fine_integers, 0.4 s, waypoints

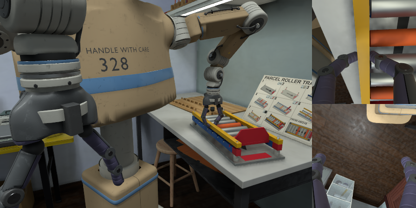R 270 -276 245, 0 0 -100, 0 100 0, 126, tips 0 -74 146, 0 74 147. L 68 500 84, -1 0 -100, 59 80 -1, 13, tips 0 14 145, 0 -15 146. Base. Camera 506 -373 428, -65 72 -24, 75 66 -3
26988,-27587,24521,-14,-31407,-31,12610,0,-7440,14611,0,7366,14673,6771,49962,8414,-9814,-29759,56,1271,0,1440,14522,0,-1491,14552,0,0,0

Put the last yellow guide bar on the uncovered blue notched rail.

26993,-27595,24523,-15,-31409,-30,12610,0,-7436,14613,0,7360,14675,6904,49986,7791,-9817,-29749,59,0,0,-1164,13176,0,2342,12110,-5,4,2
